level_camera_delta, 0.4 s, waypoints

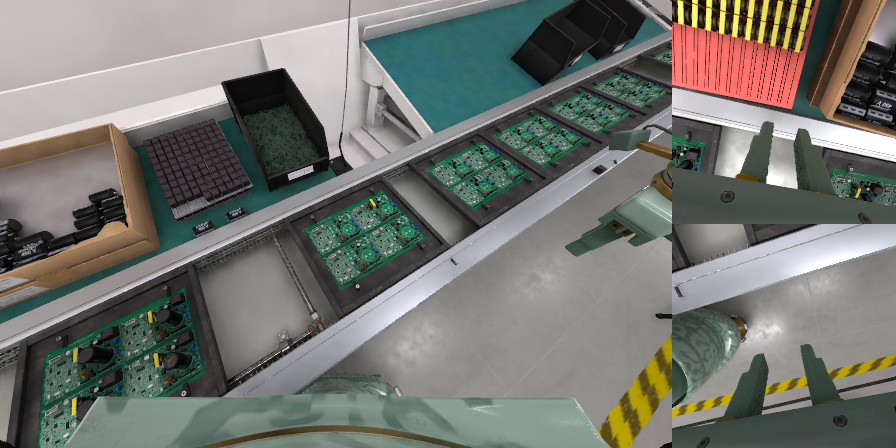R 404 319 171, 0 100 1, 88 0 47, 34. L -662 287 28, -7 99 15, 85 -2 53, 22. Base. Head 0 57. Camera 492, 0 84 54, 100 0 0

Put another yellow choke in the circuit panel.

R500500500 L456503567500500502500 B500500500
